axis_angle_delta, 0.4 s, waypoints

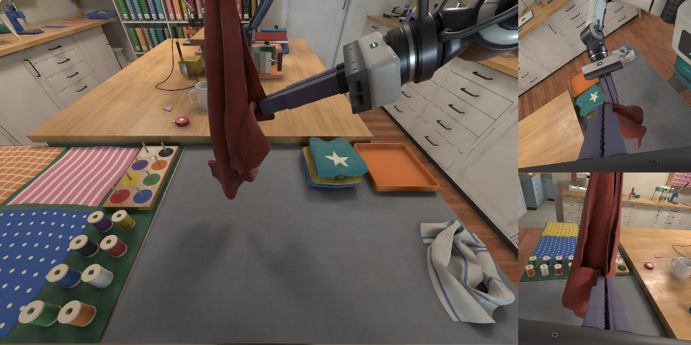R 452 -17 1109, 24 86 -46, 96 -27 0, 3. L 448 56 1308, 0 -64 -77, -91 32 -27, 2. Base. Head 0 46. Camera 151 0 1257, 70 0 -72, 0 -100 0

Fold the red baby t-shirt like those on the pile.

right position: 0.0 -0.1 0.2; rotation: -0.94 0.01 0.33 0.8; gripper: 0.2
left position: 0.0 0.1 0.0; rotation: 0.14 -0.55 -0.82 1.8; gripper: 0.0
base: 0.0 0.0 0.0
head: 0.0 0.1
